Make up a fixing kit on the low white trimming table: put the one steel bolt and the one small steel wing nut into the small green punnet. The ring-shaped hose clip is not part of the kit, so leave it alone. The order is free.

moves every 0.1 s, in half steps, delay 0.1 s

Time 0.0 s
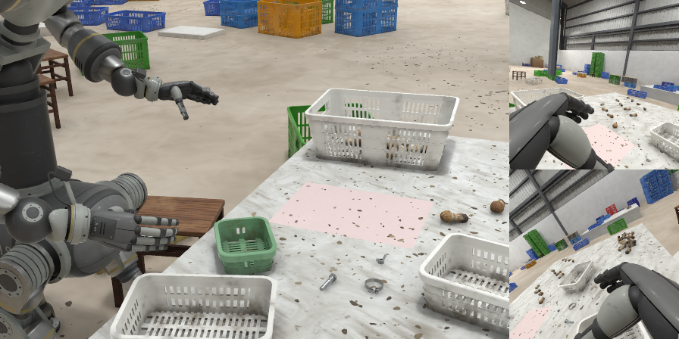C522 R448616490549535580585502447080t513490603i518589604m503590605r489590602l476588586e343559470 L461605624566556449427528437080t513510603i518411604m503411605r489410602l476412586e361546668

hold
R498508500 L498506500
R496524501500500502500e502514500 L496520501500500502500e508504500
R495542503501500504500e503528497 L496538501501500504500e516510500
R496554501e506538499 L500550500501500504500e524516499
R500554500500500502500e506542501 L500552500e527522500
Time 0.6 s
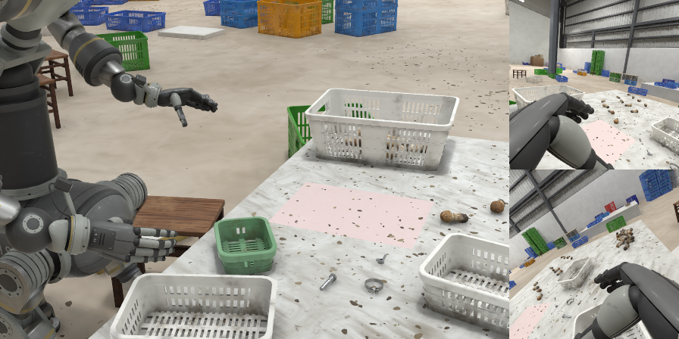C522 R447625491549535580585504447080t513490603i518589604m503590605r489590602l476588586e343564470 L460613625564558450427527437080t513510603i518411604m503411605r489410602l476412586e364548668

R500546500e506540501 L498548500e527522500
R500542500e504538501 L500542500e527520500
R502538500500500498500e504536499 L502538500e525520501
R502536500e504536501 L500538500e525522501
R504534499500500498500e504536501 L502538500500500498500e522526499
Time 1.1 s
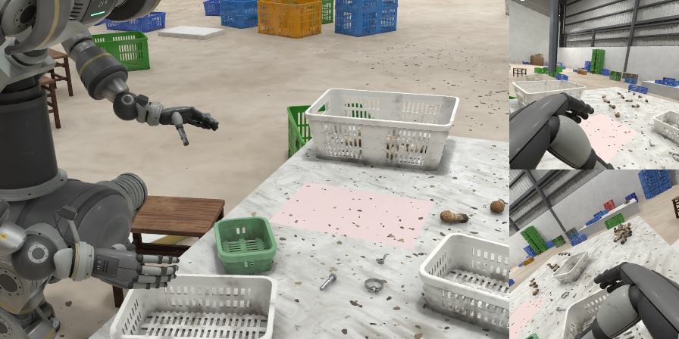C522 R447637491549535580585504447080t513490603i518589604m503590605r489590602l476588586e345574471 L460626625564558450427527437080t513510603i518411604m503411605r489410602l476412586e371554668

R504530499499500496500e504534499 L504534499e522524499
R506518499e502526498 L506522499499500496500e518518500
R505504497499500496500e500512498
R502496498500500498500e500502500 L502500500
hold
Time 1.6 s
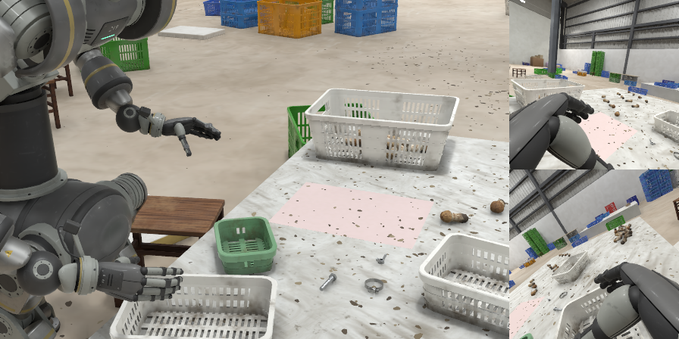C522 R448640490549535580585501447080t513490603i518589604m503590605r489590602l476588586e345579470 L461629624566556449428529437080t513510603i518411604m503411605r489410602l476412586e374557668

hold
hold
hold
Li499500500m500508500r500503501
R500502500 Li497500500m500529494r500520500l501510505
Li496500500m501546476r501549484l504536503
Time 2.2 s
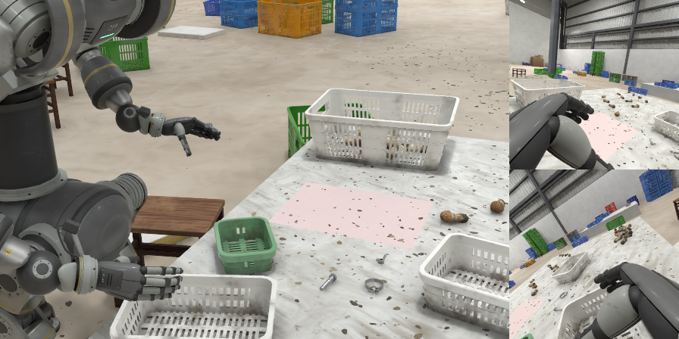C522 R448640490549535580585502447080t513490603i518589604m503590605r489590602l476588586e345579470 L461630624566556449427528437080t513510603i517411604m503422605r489416603l477414587e374558667

Li496500500m502541464r502550462l506553484
Lm503522468r502532458l505542462
Ll502518463
Lm500502494
Lm500501495l500500495
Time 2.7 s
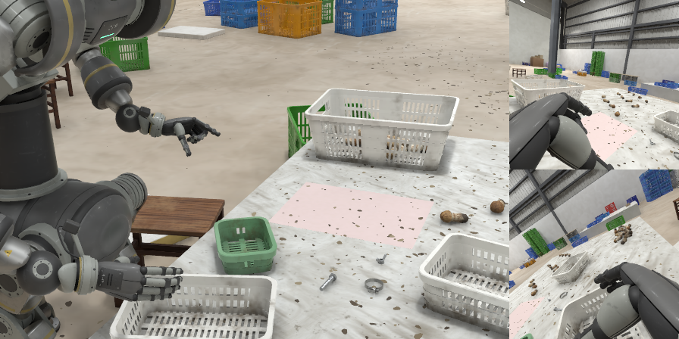C522 R448640490549535580585502447080t513490603i518589604m503590605r489590602l476588586e345579470 L461630624566556449427528437061t513511603i513411604m505463566r492467560l482468553e374558667

Lr500499496l500499497
L503502493500502500500r500500498l500500499
L510506481502508498500r500500498l500500499e503516497
L519512465503516495500r500500499e504530491
L527518449507524494500l500500499e508542488
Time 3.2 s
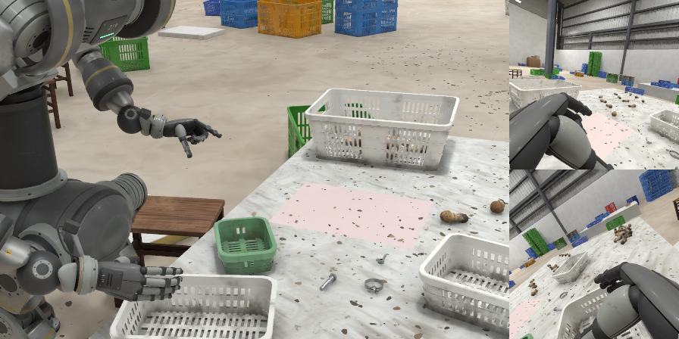C522 R448640490549535580585502447080t513490603i518589604m503590605r489590602l476588586e345579470 L463631620564555446424530442060t513511603i513411604m505464562r492467556l482468551e375561666

L534522435511530493500e514556482
L542526425513534493500e522566479
L548532415517538492500e529576473
L555534408523542491500e538582469
L558536405529542491500e545584463
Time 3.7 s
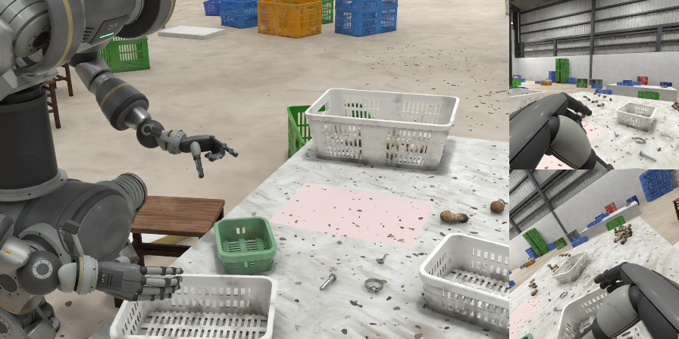C522 R448640490549535580585502447080t513490603i518589604m503590605r489590602l476588586e345579470 L474639599548560436413542474060t513511603i513411604m505464562r492466556l482468550e381580660

L563536408535540490500e554584459
L568538413539540489500e562582455
L576536421541536489500
L581530430542530488500
L581524441545526490500
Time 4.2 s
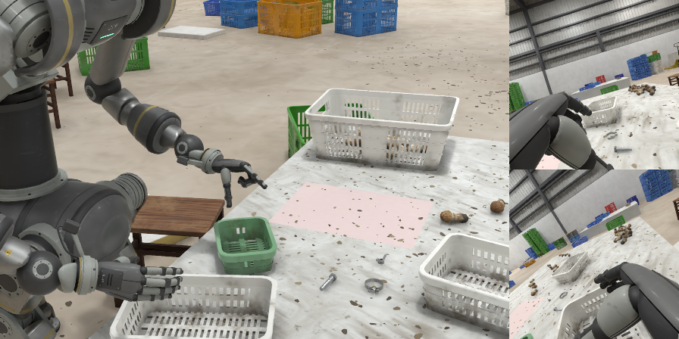C522 R448640490549535580585502447080t513490603i518589604m503590605r489590602l476588586e345579470 L495649575535579449418552525060t513511603i513411604m505464562r492466556l482468550e398601647

L581518451545520490500e575552450
L579510461541514491500
L575504471537510492500
L565498477532508495500
L554494484526504496500
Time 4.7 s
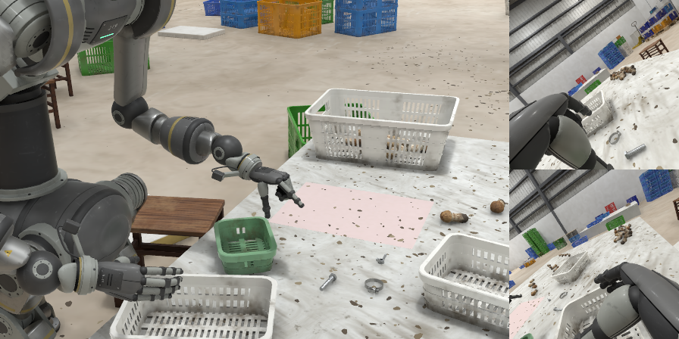C522 R448640490549535580585502447080t513490603i518589604m503590605r489590602l476588586e345579470 L513652568536589472426545549060t513511603i513411604m505464562r492466556l482468550e416612635

L541496491519502496500e536512479
L526496496514502497500
L512498499
hold
hold
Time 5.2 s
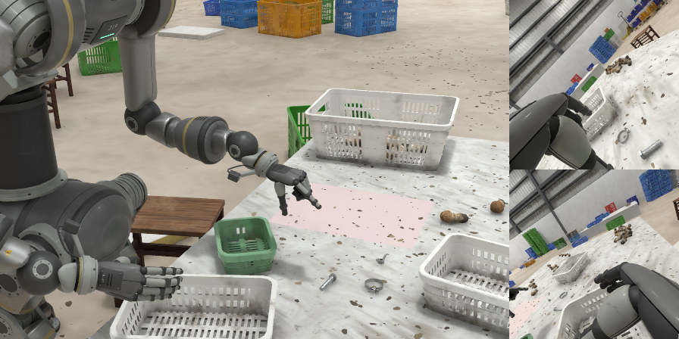C522 R448640490549535580585502447080t513490603i518589604m503590605r489590602l476588586e345579470 L519651567538591482427541555060t513511603i513411604m505464562r492466556l482468550e422613632

L500504500i500503501
L507520496500498502500t500496501i500508501
L516538490503498503500t500493501i500511496
L524558486505500505500t500491499i500511492
L529570485506500507500t500490494i500510488
L533578484506500509500t499490489i500509491
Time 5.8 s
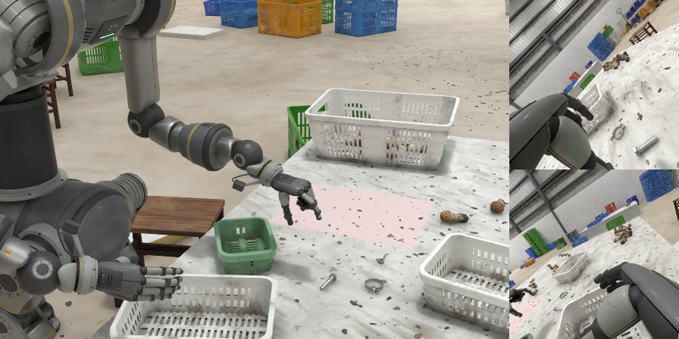C522 R448640490549535580585502447080t513490603i518589604m503590605r489590602l476588586e345579470 L524663564534593485425537555042t513500603i513427597m505464562r492466556l482468550e428615627

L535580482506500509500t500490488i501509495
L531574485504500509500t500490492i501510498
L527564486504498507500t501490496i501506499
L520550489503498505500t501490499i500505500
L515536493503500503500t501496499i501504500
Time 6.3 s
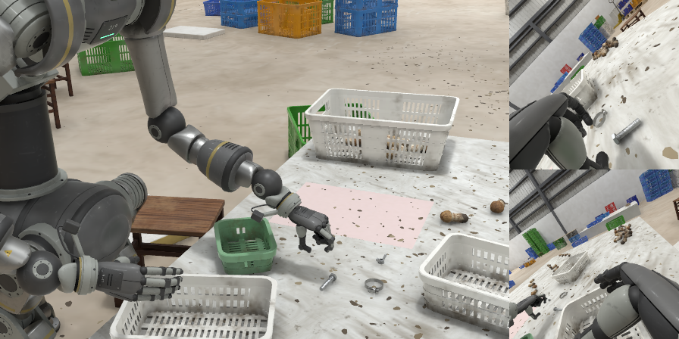C522 R448640490549535580585502447080t513490603i518589604m503590605r489590602l476588586e345579470 L532681561528595489422529556020t513484591i514439592m505464562r492466556l482468550e442616618

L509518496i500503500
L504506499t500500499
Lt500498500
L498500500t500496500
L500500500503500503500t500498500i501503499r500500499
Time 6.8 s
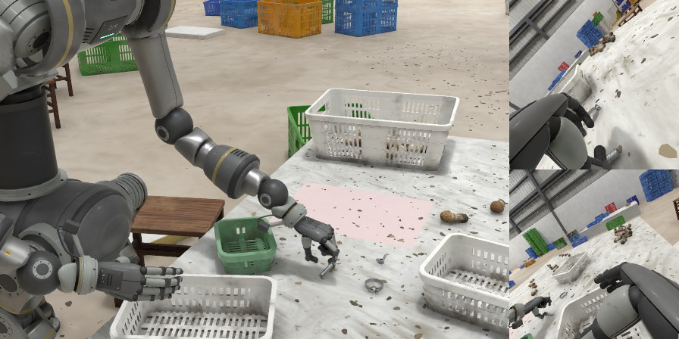C522 R448640490549535580585502447080t513490603i518589604m503590605r489590602l476588586e345579470 L533683560527596489422528556016t514481590i514442592m505464562r492466556l482468550e444615617

L506504501509500510500i500501500
L513506503517500519500t500499500i500502500
L515512505522500526500i499499500
L513518505523498528500i500499500e556486485
L511530504515498521500
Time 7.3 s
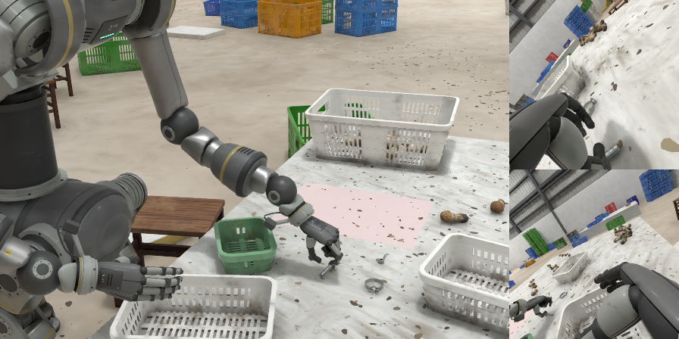C522 R448640490549535580585502447080t513490603i518589604m503590605r489590602l476588586e345579470 L535686561510599504419506559013t514479590i514443591m505464562r492466555l482468550e452614614

L507538505509500510500
L500536502
L500526500
hold
hold
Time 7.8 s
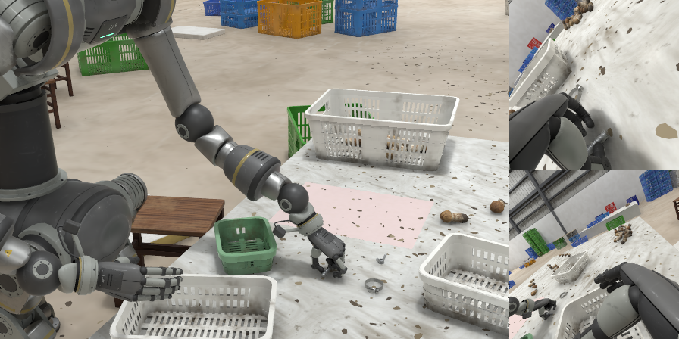C522 R448640490549535580585502447080t513490603i518589604m503590605r489590602l476588586e345579470 L536693562505600507419500559013t514479590i514443591m505464562r492466555l482468550e458612610

L500502500
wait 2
L502498508
L505496513
L508498517
L508500517
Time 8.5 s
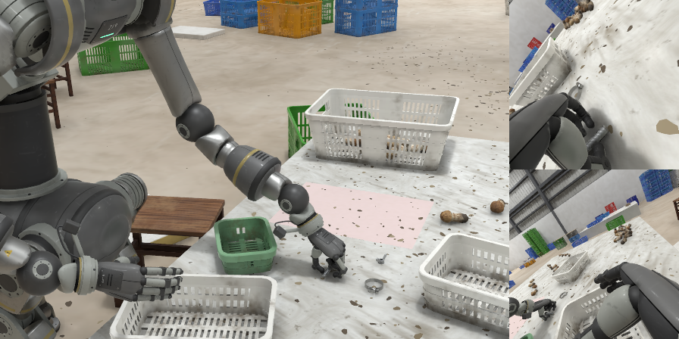C522 R448640490549535580585502447080t513490603i518589604m503590605r489590602l476588586e345579470 L536693564505600507419500559013t514479590i514443591m505464562r492466555l482468550e458612612

L506502515
L504504509
hold
hold
hold
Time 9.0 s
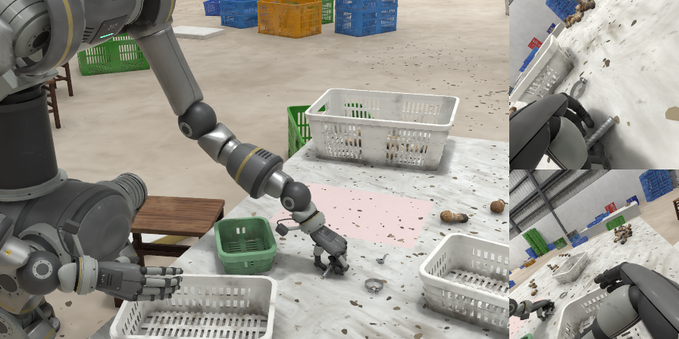C522 R448640490549535580585502447080t513490603i518589604m503590605r489590602l476588586e345579470 L537694566505600507419500559013t514479590i514443591m505464562r492466555l482468550e459611613

Lt500497500i500503501
Lt500495500i500504501
Li500504500
Lt501497500i501505500
Li501505500
Lt500498500
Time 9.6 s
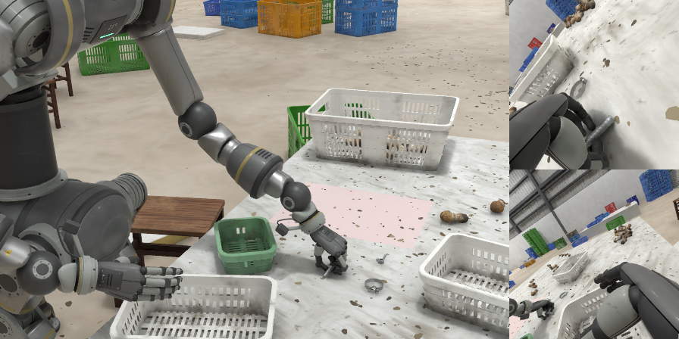C522 R448640490549535580585502447080t513490603i518589604m503590605r489590602l476588586e345579470 L537694566505600507419500559004t515474590i515450591m505464562r492466555l482468550e459611613

Lt500498500i500504501
Lt500497500i500504501
Lt500499500i500500501
Lt500499499i500501499
Lt501496497i501503497m500500498r500499498l501499498
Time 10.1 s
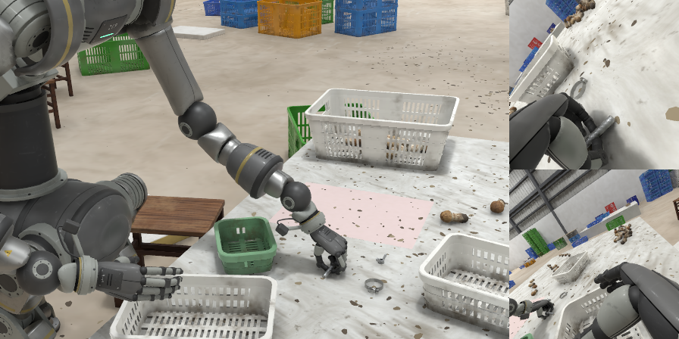C522 R448640490549535580585502447080t513490603i518589604m503590605r489590602l476588586e345579470 L537693566505600507419500559002t514472591i516452591m506464562r492466555l482468550e459611613

Lt501494497i501505497m500500497r500500497
hold
Li501506498m500500497r500500498l500500498
Lt501494498r500500498
Lm500500497r500500498l500500498
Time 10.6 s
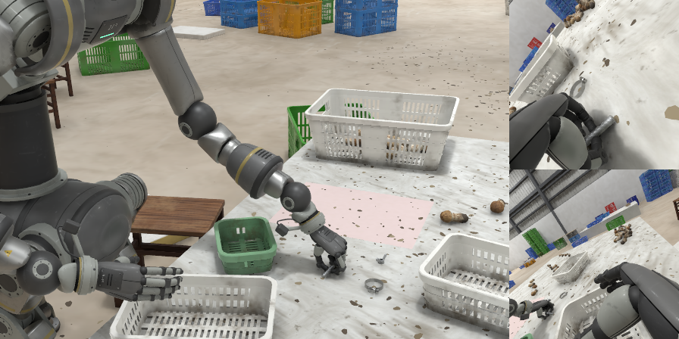C522 R448640490549535580585502447080t513490603i518589604m503590605r489590602l476588586e345579470 L537694566505600507419500559000t515471590i516454591m506464558r492466552l482467547e459611613

Lr500500498l501499498
L500498500
L500490500m500500497r500500498l500499498
L500484500
L500478500
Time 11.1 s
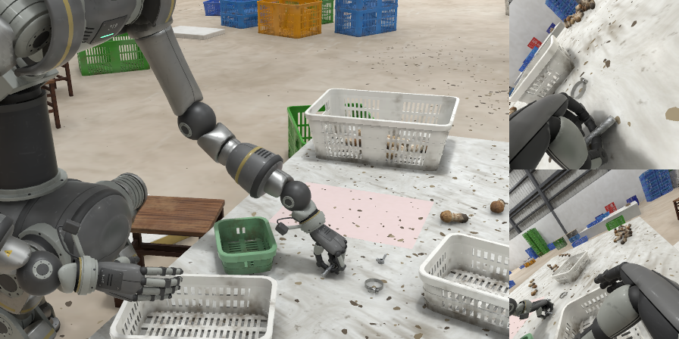C522 R448640490549535580585502447080t513490603i518589604m503590605r489590602l476588586e345579470 L537691566505600507419500559000t515471590i516454591m506463554r492466549l482465544e458612614

L500474500m500499499r500499499l500499499
L500466500
L495462503497502495500
L485458507491504486500
L476454510486508476500r500499499
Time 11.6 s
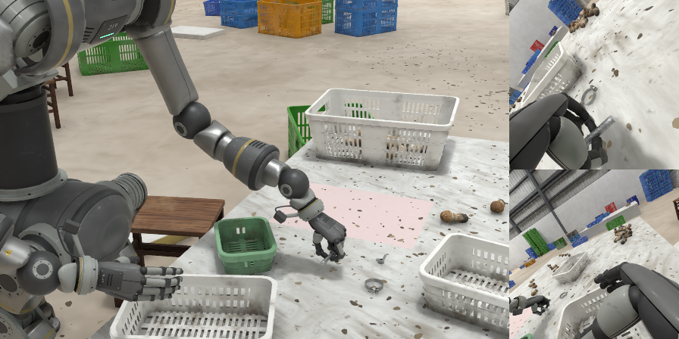C522 R448640490549535580585502447080t513490603i518589604m503590605r489590602l476588586e345579470 L536683567510599504420505560000t515471590i516454591m506463553r492465548l482465543e453613620

L468450511486510473500
L460450513484514473500
L451450517486516473500
L437456522488520474500
L422464526493522479500
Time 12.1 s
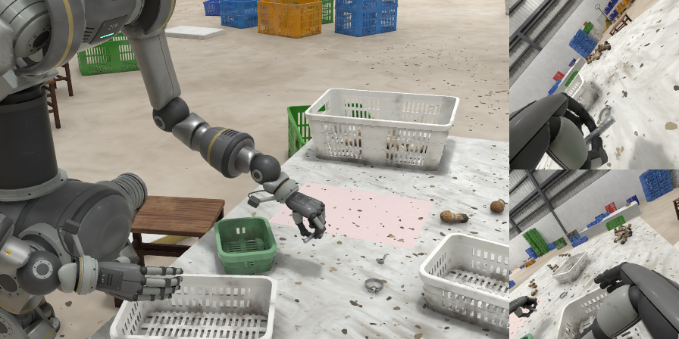C522 R448640490549535580585502447080t513490603i518589604m503590605r489590602l476588586e345579470 L525669570534593489433532567000t515471590i516454591m506463553r492465547l482465543e437611638

L412478528499524488500
L406492530505526495500
L406504530506524501500
L408512529507522505500
L416516527508518506500
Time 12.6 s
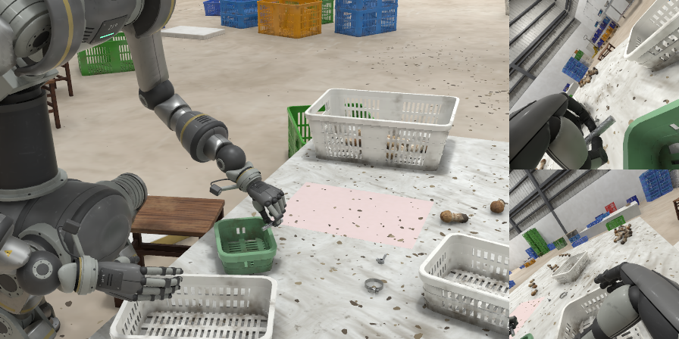C522 R448640490549535580585502447080t513490603i518589604m503590605r489590602l476588586e345579470 L500667578535592484451532581000t515471590i516454591m506463553r492465547l482465543e428602658

L428520525508514506500
L440520518506510507500
L454518515503506505500
L471514509501504504500
L487508505
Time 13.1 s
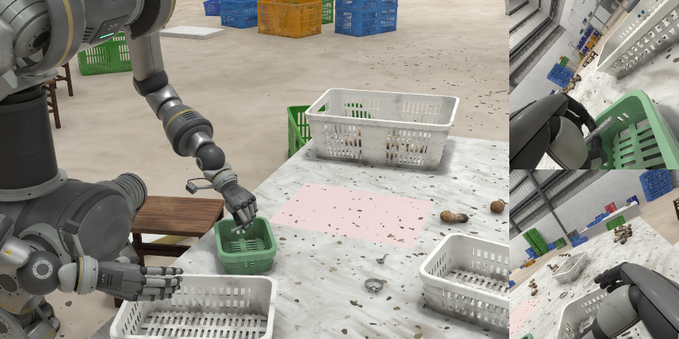C522 R448640490549535580585502447080t513490603i518589604m503590605r489590602l476588586e345579470 L485672583529595485457527586000t515471590i516454591m506463553r492465547l482465543e424597664

L498502500500500502500
hold
hold
L502516500505500511500
L504534499507500521500
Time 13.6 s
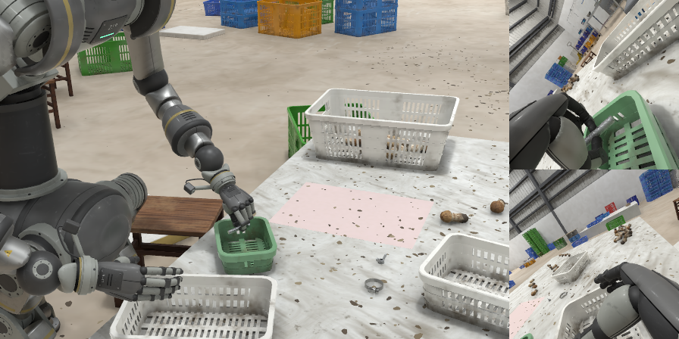C522 R448640490549535580585502447080t513490603i518589604m503590605r489590602l476588586e345579470 L485674583525596486456524587000t515471590i516454591m506463553r492465547l482465543e426597664

L504550501506500519500
L502558500503500512500
L500556500
L500548500
L498536500
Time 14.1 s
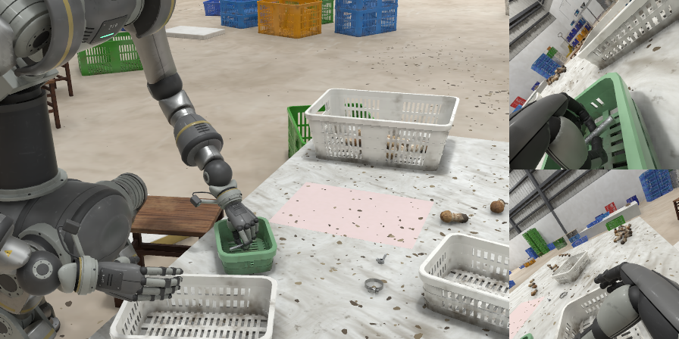C522 R448640490549535580585502447080t513490603i518589604m503590605r489590602l476588586e345579470 L485688583516598489454517587000t515471590i516454591m506463553r492465547l482465543e434601659

L500524500
L500514500
hold
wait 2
Lt500497499i500503499
Lt500499500i500501500
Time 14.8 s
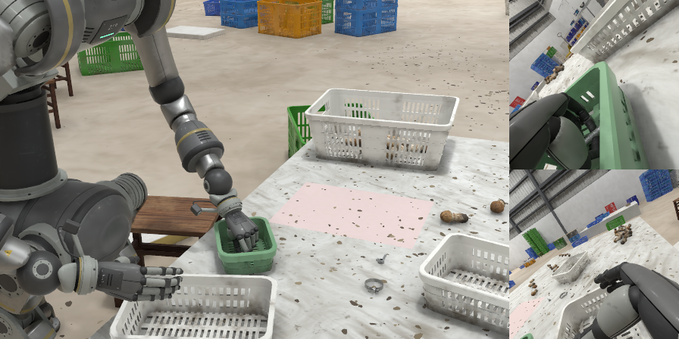C522 R448640490549535580585502447080t513490603i518589604m503590605r489590602l476588586e345579470 L485691583516598489454517587000t515471590i516454591m506463553r492465547l482465543e435602657

Lt500501500i500499500
hold
Lt500501499i500499499
Lt500501499i500499499
Lt500505501i500495500
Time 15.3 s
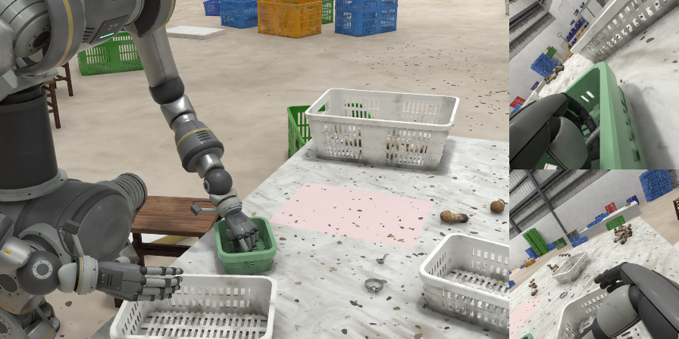C522 R448640490549535580585502447080t513490603i518589604m503590605r489590602l476588586e345579470 L485691583516598489454517587003t515473590i516452591m506463553r492465547l482465543e435602658

Lt500508500i499490500m500501504r500502502l500500502
Lt500506500m500501506r500501505l500502504
Lt500502500m500501506l501502505
Li499498500m500500505r500500503l500501503
Lr500500502
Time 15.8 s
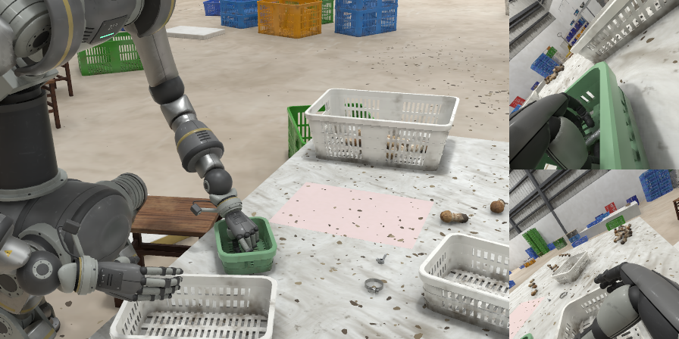C522 R448640490549535580585502447080t513490603i518589604m503590605r489590602l476588586e345579470 L485691583516598489454517587014t515480590i515442591m506464559r492466552l482466547e435602658

Li499500501l500500501
Lm500500501r500500502
L500492500l500500501
L500478500r500500502l500500501
L502462500
L502448502499498496500l501501501
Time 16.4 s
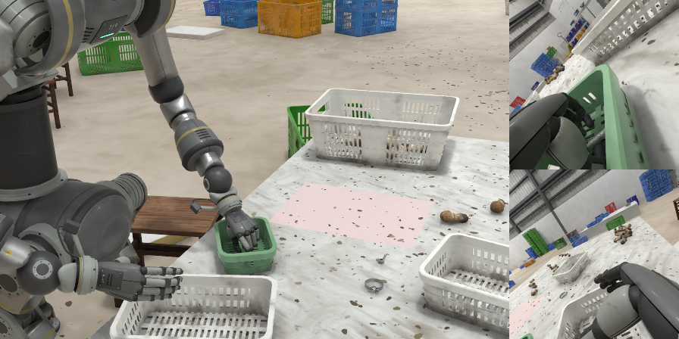C522 R448640490549535580585502447080t513490603i518589604m503590605r489590602l476588586e345579470 L485688583516598489454517587014t514479591i514442592m506464562r492466555l482466549e434600660

L506432501498496490500
L512418499494494485500
L532420497494492481500
L560438494493490479500
L582460492494488481500
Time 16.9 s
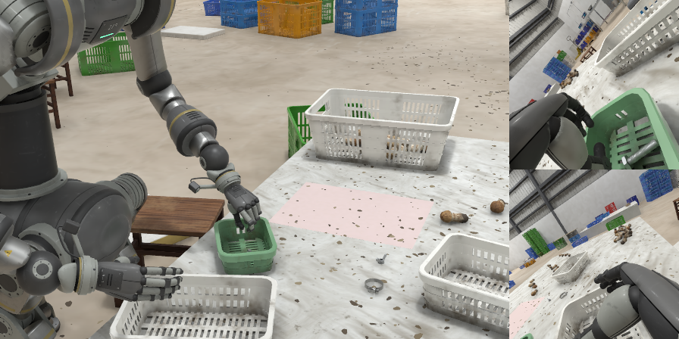C522 R448640490549535580585502447080t513490603i518589604m503590605r489590602l476588586e345579470 L491669582528595486452526584014t514479591i514442592m506464562r492466555l482467550e425598662

L596478490495488487500
L601492491496490493500
L603500491499492494500
L602504489499492494500
L602508489499490496500
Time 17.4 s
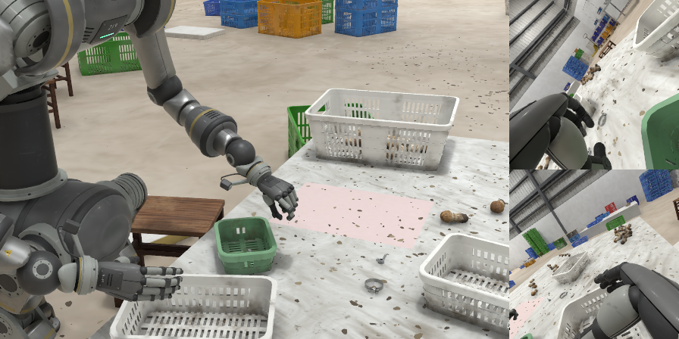C522 R448640490549535580585502447080t513490603i518589604m503590605r489590602l476588586e345579470 L520665580539591486447534578014t514479591i514442592m506464562r492466555l482467550e440603654

L600512489502490498500
L600516489504492499500
L598522490508492498500
L596528488510492498500
L585532487510492500500
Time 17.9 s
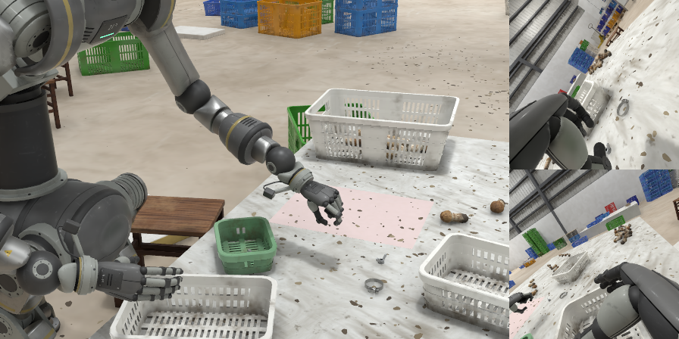C522 R448640490549535580585502447080t513490603i518589604m503590605r489590602l476588586e345579470 L546671577541591494442532575014t514479591i514442592m506464562r492466555l482467550e460605641

L577530489513492501500
L560530493513494501500
L542524495511496502500
L524516497
L512506497502498502500
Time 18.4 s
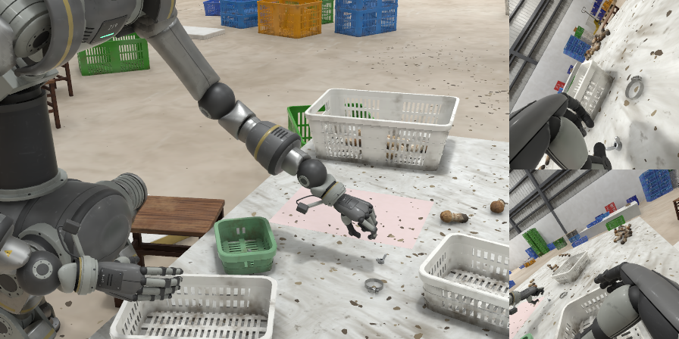C522 R448640490549535580585502447080t513490603i518589604m503590605r489590602l476588586e345579470 L561677575540591504438524574014t514479591i514442592m506464562r492466555l482467550e473603627

hold
hold
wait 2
L500500500
hold
Re498502498 Le493514506
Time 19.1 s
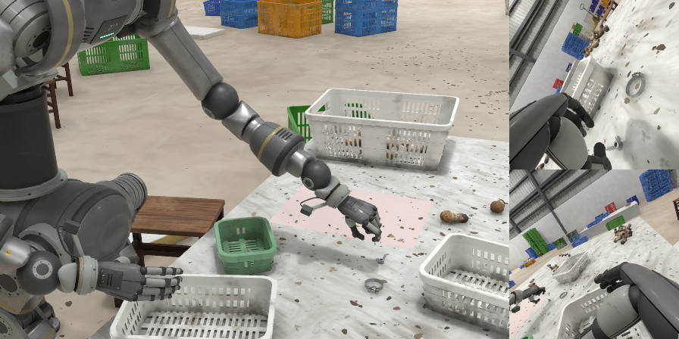C522 R448640490549535580585502447080t513490603i518589604m503590605r489590602l476588586e345579470 L561678575540592505437524574014t514479591i514442592m506464562r492466555l482467550e473603626

L500502500
hold
hold
hold
hold
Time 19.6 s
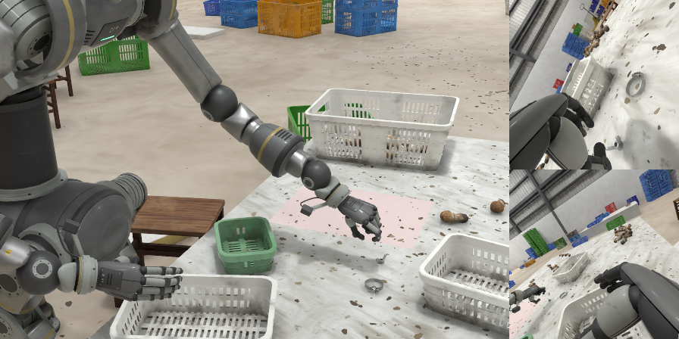C522 R448640490549535580585502447080t513490603i518589604m503590605r489590602l476588586e345579470 L561678575540592505437524574014t514479591i514442592m506464562r492466555l482467550e472605627

hold
hold
R500506500e500504498 L498506500e497510505
R500510500 L498512500e497514505
L500508500
hold
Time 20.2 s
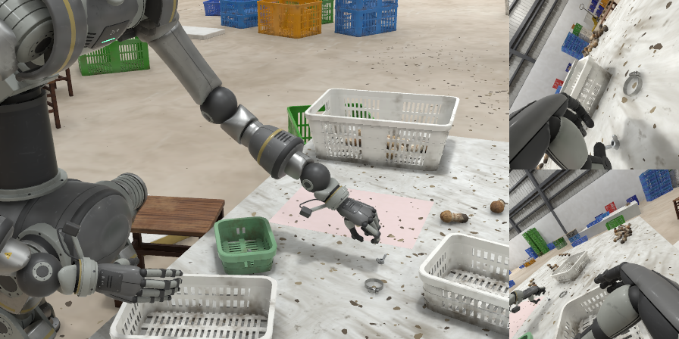C522 R448642490549535580585502447080t513490603i518589604m503590605r489590602l476588586e345581470 L561680575540592505437523574014t514479591i514442592m506464562r492466555l482467550e472607627

hold
hold
hold
L507504496510498500500
L517510492521498501500
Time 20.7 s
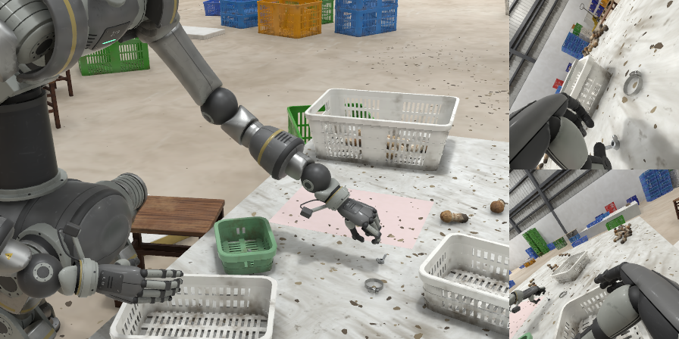C522 R448641490549535580585502447080t513490603i518589604m503590605r489590602l476588586e345580470 L561679575540591505437523574014t514479591i514442592m506464562r492466555l482467550e472607626

L522516489527498502500
L523520493530498504500
L521526491528498504500
L517530492523498503500
L507534494515498501500
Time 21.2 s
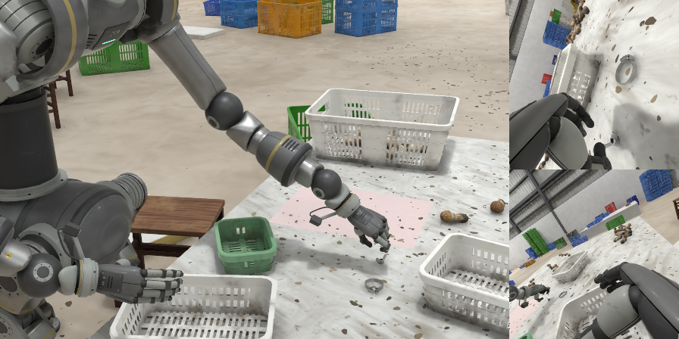C522 R448641490549535580585502447080t513490603i518589604m503590605r489590602l476588586e345580470 L567685574537588529435502576014t514479591i514442592m506464562r492466555l482467550e478605609

L502532498
L500526500
L502518500
L500510500
hold
